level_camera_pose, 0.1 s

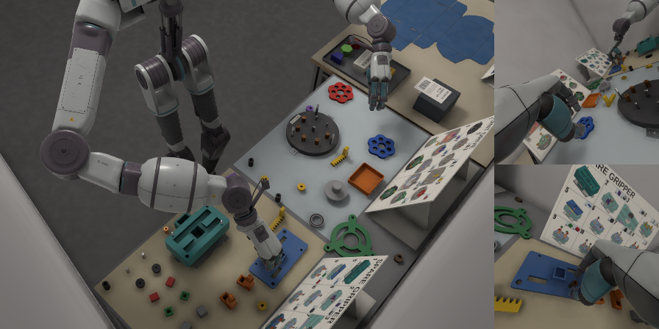R 94 1357 578, 3 100 -3, 58 -4 -81, 13, tips 21 35 154, 23 81 155, 9 55 93. L 470 1280 1120, -1 88 -48, 1 48 88, 30, tips 21 -33 153, 30 -83 155, 6 -83 155. Base. Camera 2249, 2 83 56, 100 -3 0
R524839395503600497558496419013t500500500i500500500m500500500 L618820530499588452501548588030t500500500i500500500m500500500 B500500500

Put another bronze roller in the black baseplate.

R524841394503600497558496419013 Lt500501500
